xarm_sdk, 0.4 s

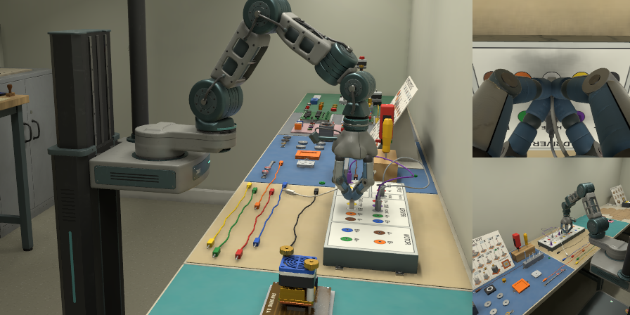R 594 -118 83, 0 0 -100, 70 71 0, 5, tips 0 -10 155, 11 0 155, 0 13 155, -12 0 154. Base. Camera 617 -1551 525, -21 95 -24, 98 22 1
arm.set_servo_cartesian([594.1, -117.8, 82.7, -180.0, -0.2, 135.6])
arm.set_gripper_position(24)
arm.move_thumb(0.0, -10.3, 155.3)
arm.move_index(11.0, 0.0, 155.0)
arm.move_middle(0.0, 13.2, 155.1)
arm.move_ring(-12.2, 0.0, 154.4)
base.move(0.0, 0.0, 0.0)

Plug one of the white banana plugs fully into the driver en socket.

arm.set_servo_cartesian([594.7, -117.7, 98.1, -180.1, -0.1, 135.6])
arm.set_gripper_position(178)
arm.move_thumb(0.0, -26.0, 157.5)
arm.move_index(25.7, 0.0, 157.8)
arm.move_middle(0.0, 25.9, 157.6)
arm.move_ring(-26.3, 0.0, 157.5)
